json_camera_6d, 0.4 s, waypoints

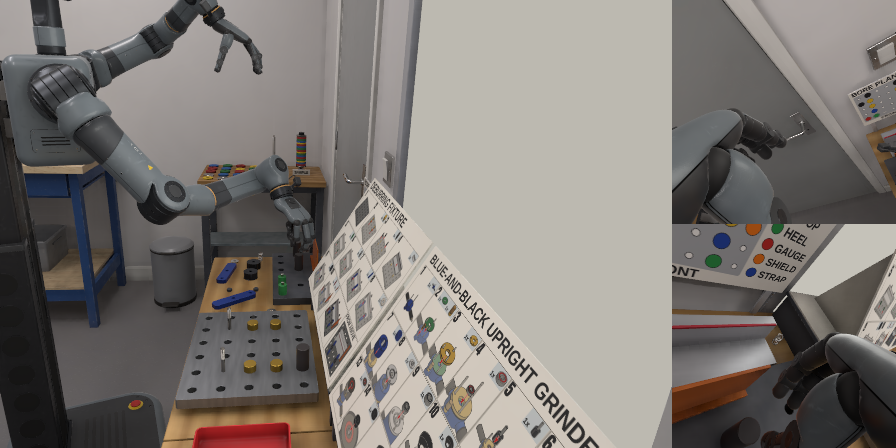R -104 57 1328, -5 95 31, 69 26 -67, 32, tips 16 23 123, 26 71 125, 6 71 125, -13 40 67. L -282 -449 1363, -4 95 32, -91 10 -41, 96, tips 17 13 122, 29 -106 123, 6 -107 125, -18 -107 121. Base. Camera 1412, 4 -95 -32
{"right": {"position": [-0.104, 0.057, 1.328], "rotation": [0.720, -0.178, 0.671, 0.692, 0.257, -0.674], "gripper": 0.032, "thumb": [0.016, 0.023, 0.123], "index": [0.026, 0.071, 0.125], "middle": [0.006, 0.071, 0.125], "ring": [-0.013, 0.040, 0.067]}, "left": {"position": [-0.282, -0.449, 1.363], "rotation": [0.422, 0.311, -0.852, -0.905, 0.098, -0.413], "gripper": 0.096, "thumb": [0.017, 0.013, 0.122], "index": [0.029, -0.106, 0.123], "middle": [0.006, -0.107, 0.125], "ring": [-0.018, -0.107, 0.121]}, "base": [0.000, 0.000, 0.000]}

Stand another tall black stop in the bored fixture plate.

{"right": {"position": [-0.104, 0.062, 1.350], "rotation": [0.716, -0.181, 0.675, 0.696, 0.258, -0.669], "gripper": 0.032, "thumb": [0.016, 0.022, 0.123], "index": [0.025, 0.071, 0.125], "middle": [0.006, 0.071, 0.125], "ring": [-0.013, 0.040, 0.067]}, "left": {"position": [-0.282, -0.449, 1.362], "rotation": [0.422, 0.310, -0.852, -0.905, 0.098, -0.413], "gripper": 0.096, "thumb": [0.017, 0.013, 0.122], "index": [0.029, -0.106, 0.123], "middle": [0.006, -0.107, 0.125], "ring": [-0.018, -0.107, 0.121]}, "base": [0.001, 0.000, 0.000]}
